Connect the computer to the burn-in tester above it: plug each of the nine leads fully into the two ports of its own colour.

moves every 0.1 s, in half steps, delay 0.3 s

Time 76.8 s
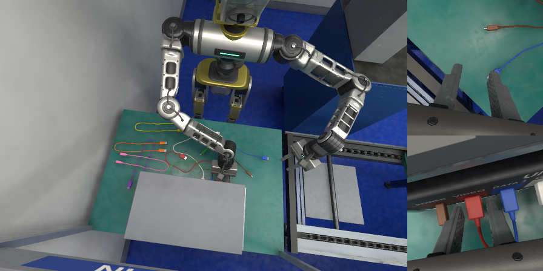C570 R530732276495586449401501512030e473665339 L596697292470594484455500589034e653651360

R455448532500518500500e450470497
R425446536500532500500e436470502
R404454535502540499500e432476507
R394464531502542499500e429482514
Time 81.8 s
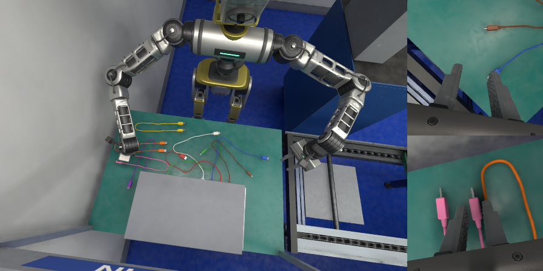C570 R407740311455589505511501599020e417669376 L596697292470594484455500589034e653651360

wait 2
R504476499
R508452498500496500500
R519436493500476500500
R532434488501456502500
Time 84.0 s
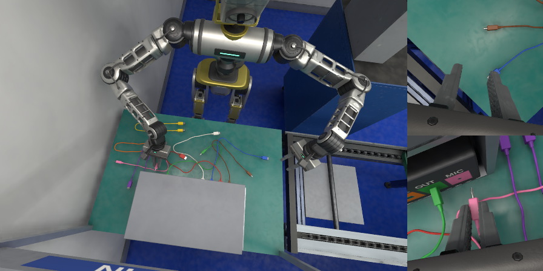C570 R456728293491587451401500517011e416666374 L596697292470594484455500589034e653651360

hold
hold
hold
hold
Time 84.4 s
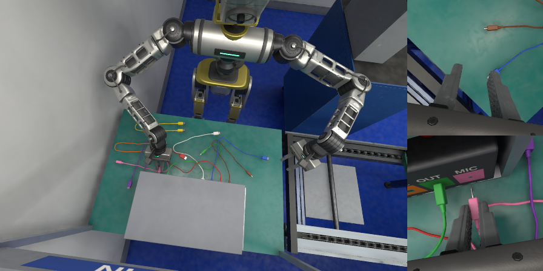C570 R457732291494586450401500512011e417667374 L596697292470594484455500589034e653651360

R496500493
R494500485499500498500
R495500483
R498500484
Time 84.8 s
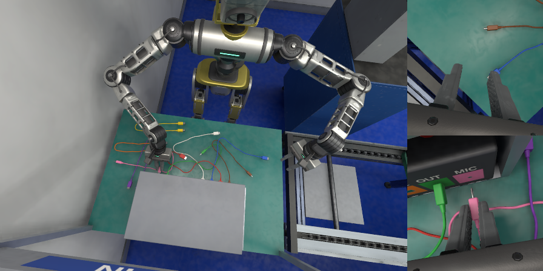C570 R456732291494586450401500512011e417667374 L596697292470594484455500589034e653651360

R500498485
R498500486
R496500478
R494500470500500500500
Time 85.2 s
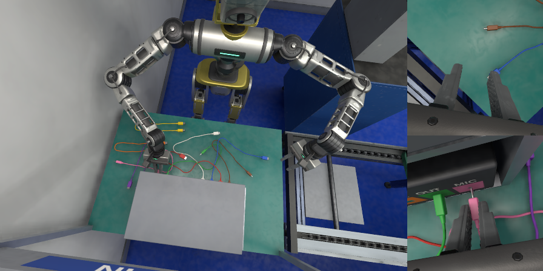C570 R456731287495586450401501512011e418667372 L596697292470594484455500589034e653651360

R493500467
R493500465
R494500469
R495500474
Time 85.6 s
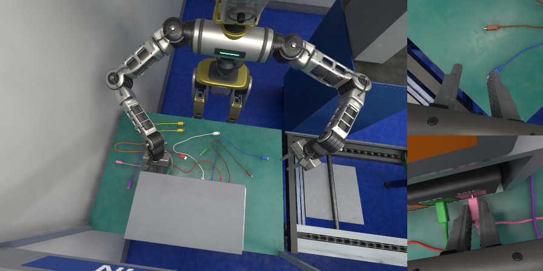C570 R455731284495587452401501511011e420667370 L596697293470594484455500589034e653651360

R495500483
R497500495
R498500501
R499500502
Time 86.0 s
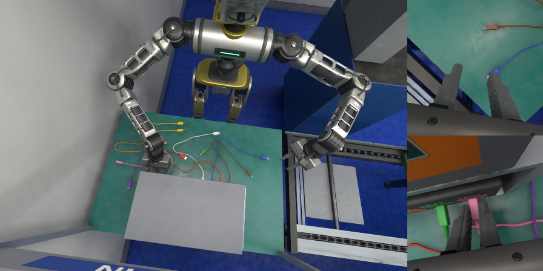C570 R455731284495588453401501512011e420667369 L596697293470594484455500589034e653651360

hold
R501500502
hold
hold
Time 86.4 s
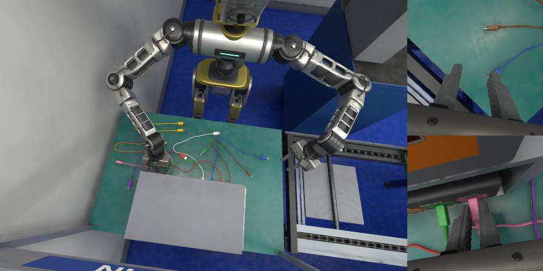C570 R455731284495587450401501512011e419667370 L596697292470594485455500589034e653651360

R499500502500500500511
hold
hold
hold
R502492508
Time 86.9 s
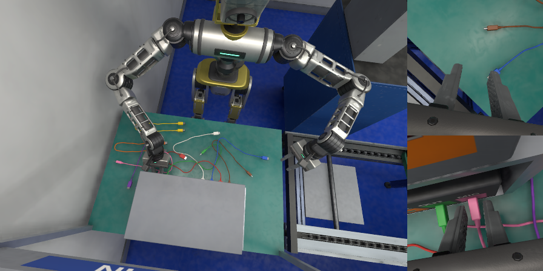C570 R455731284495587450401501512022e419667371 L596697292470594484455500589034e653651360

R503474518
R504458532e478476518
R505446550e471470530
R506444564e469470539
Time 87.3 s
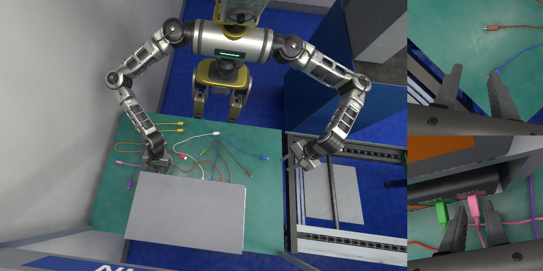C570 R455729286495587450401501511022e418666372 L596697292470594484455500589034e653651360

R507448568
R507456560
R506468546
R503482528
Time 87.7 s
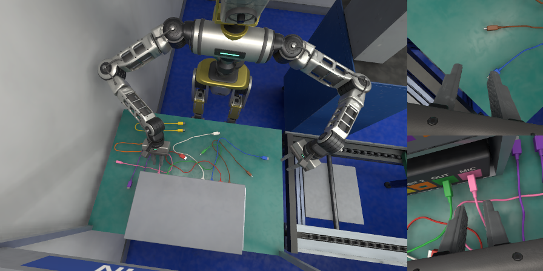C570 R457717299495586450401501512022e412660380 L596697292470594484455500589034e653651360

R501492512
R501498502
hold
hold
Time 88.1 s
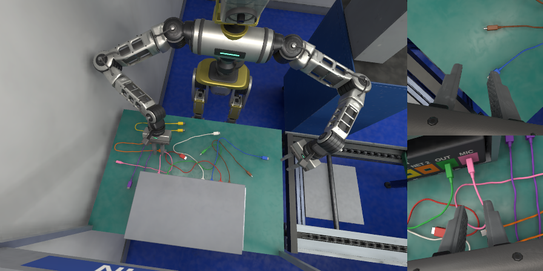C570 R458713306495587450401501512022e409658384 L596697292470594484455500589034e653651360

hold
Re504526507
Re509544512
R500502500e512550513
Re513546511
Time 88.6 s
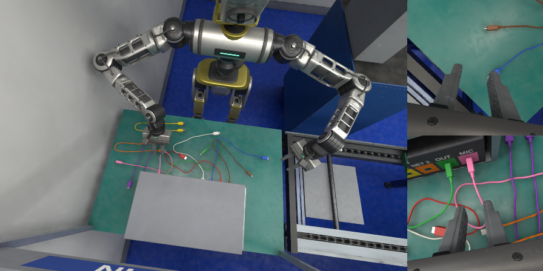C570 R458713306495587450401501512022e409658384 L596697292470594484455500589034e653651360

Re516550512
Re520552513
Re524554512
Re530556513
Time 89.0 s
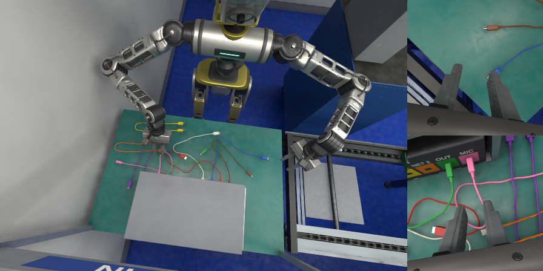C570 R458713306495587450401501511022e413670387 L596697292470594485455500589034e653651360

Re536560511
Re540560510
Re546560509
Re554560509
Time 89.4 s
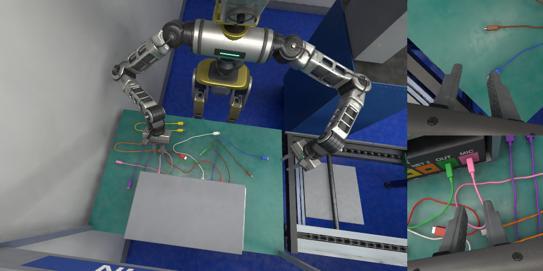C570 R458713306495587450401501511022e419682390 L596697292470594484455500589034e653651360

Re560558507
Re565556504
Re570552500
Re560540499
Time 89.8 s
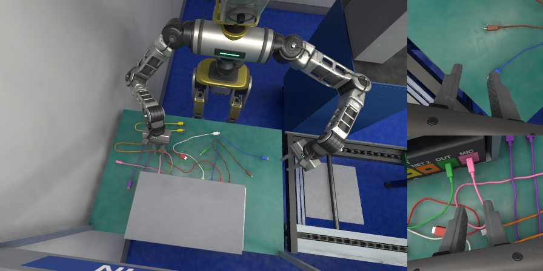C570 R458713306495587450401501511022e430695391 L596697292470594484455500589034e653651360

hold
R500500500
hold
hold
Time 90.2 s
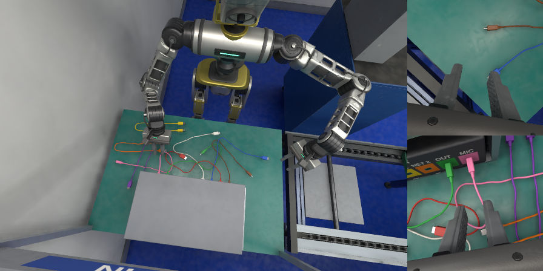C570 R458713306495587450401501511022e441703391 L596697292470594485455500589034e653651360

R497502503500486500500
R493506506500470500503
R488510511502456499500
R487512512502446501500
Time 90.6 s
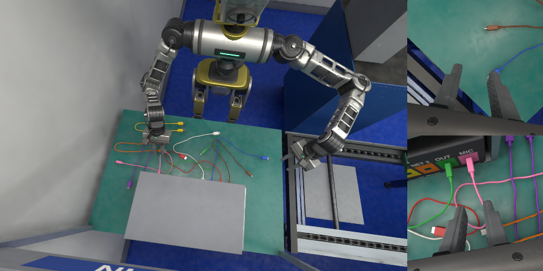C570 R457713306497586450400501508022e440703392 L596697292470594484455500589034e653651360

R485514514502442501500
R485514514502442501500e467478517
R485516514502440501500e473480509
R488518516502440501503
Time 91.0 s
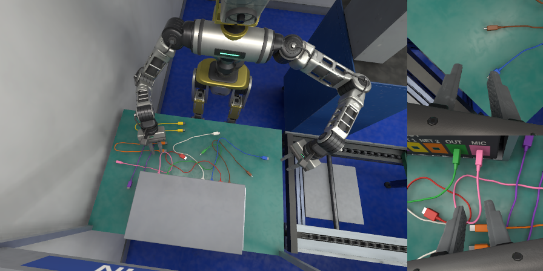C570 R455715308514587453404500470025e432698398 L596697292470594484455500589034e653651360

R488518516502442501500
R489520515502442501500
R491524515501440502500
R493526514501440502500
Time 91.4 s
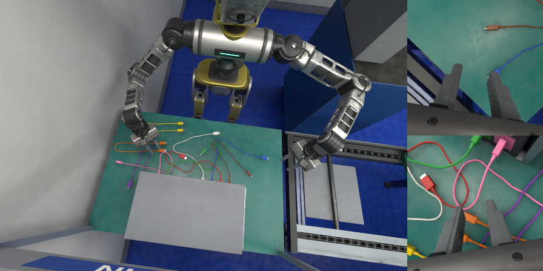C570 R452719312532588465426500433028e426694399 L596697292470594484455500589034e653651360

R495526512501442502500
R497526511501442504503
R499526511501442504500
R503526510501446502500
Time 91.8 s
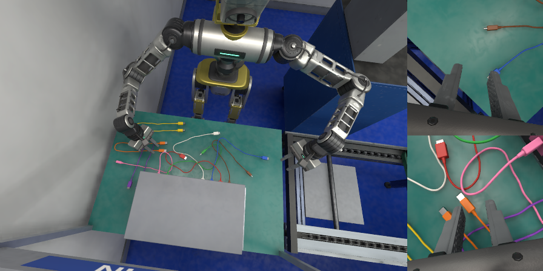C570 R450725315543589483462500407028e424690395 L596697292470594484455500589034e653651360

R506526507501462502500
R507526504499480502500
R504516501498492501500
hold
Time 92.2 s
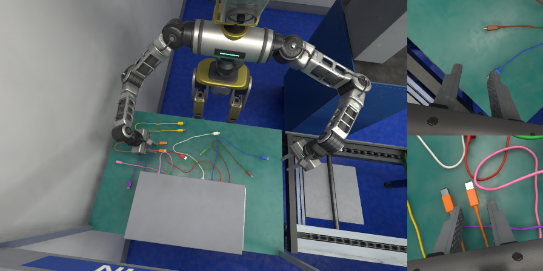C570 R451730317544590500499500400031e424689389 L596697292470594484455500589034e653651360

hold
hold
R506512500496502501500
R511524503490504503500
R516530504491506504500
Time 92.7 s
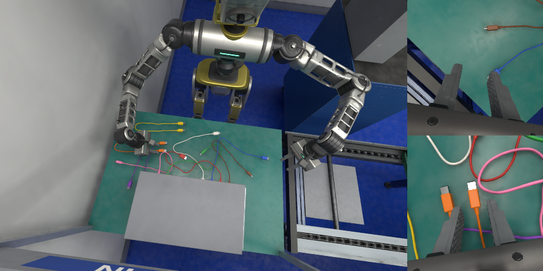C570 R451732317544590501503500400031e425689388 L596697292470594484455500589034e653651360

R513528501493506504500
R510522499
R506516500498500501500
R504508499
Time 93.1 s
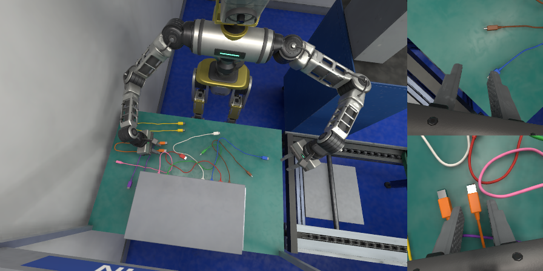C570 R454737317542591494499494400031e426692393 L596697292470594484455500589034e653651360

hold
hold
R500500500500500500469
hold
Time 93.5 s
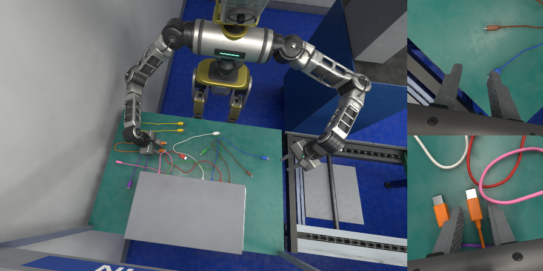C570 R455740317541591493499493400031e426692393 L596697292470594484455500589034e653651360

hold
hold
hold
hold
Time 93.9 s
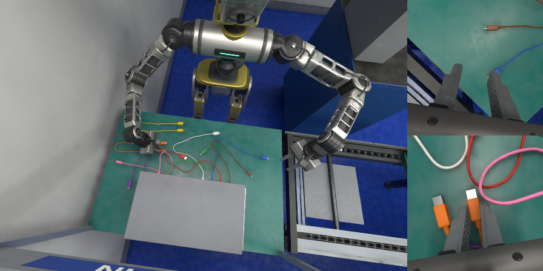C570 R455740317541591493499493400014e426692393 L596697292470594484455500589034e653651360

R502478499
R505456497500504500500
R510446489500522500500
R514450482501540498500e505506503
R521454478501552498500e513512501
R526458473502554499500e517514494
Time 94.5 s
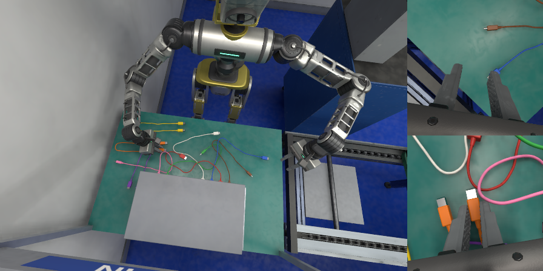C570 R456733316541591490492493401014e425691393 L596697292470594484455500589034e653651360

R531464469502556499500
R533468467501556498500
R535472466501556496500
R534476464501556498500
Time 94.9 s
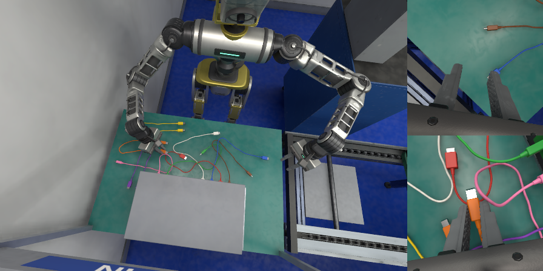C570 R461723310535591476454494411014e429694392 L596697292470594484455500589034e653651360

R536484464501556498500
R538490461501556498500
R538500461499556496500
R534512462499556498500
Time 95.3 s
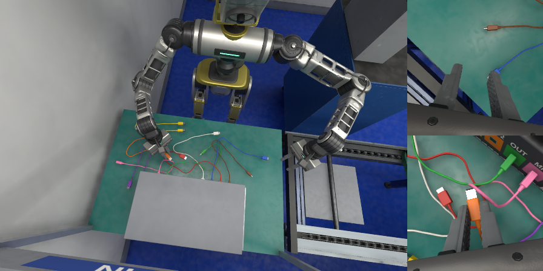C570 R469718303524590465422496438014e436698385 L596697292470594484455500589034e653651360

R528526466499556498500
R521534470499554496500
R514540474499552496500
R507542478499548498500
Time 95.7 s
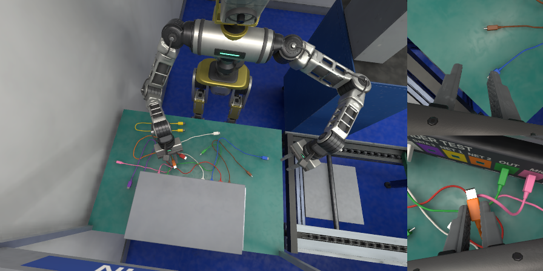C570 R476721295509590458403498475014e448702379 L596697292470594484455500589034e653651360

R503538481500534500500
R500532485500518500500
R499518490
hold
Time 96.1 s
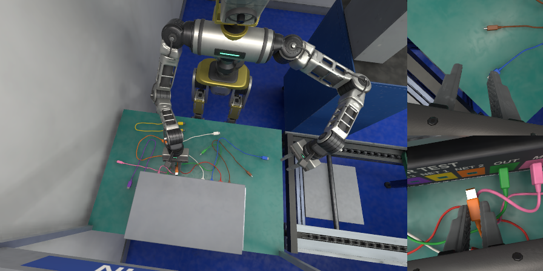C570 R478729290496590457400500509014e457705377 L596697292470594484455500589034e653651360

R500500500500500500500
hold
R500500500
R498498492
R496498485
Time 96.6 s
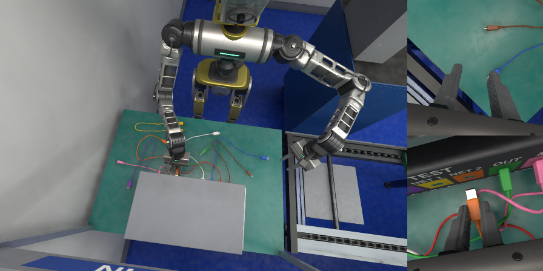C570 R478732288495590456401500512014e458705377 L596697292470594484455500589034e653651360

R495498483
R498500486
R498500486
R498500486
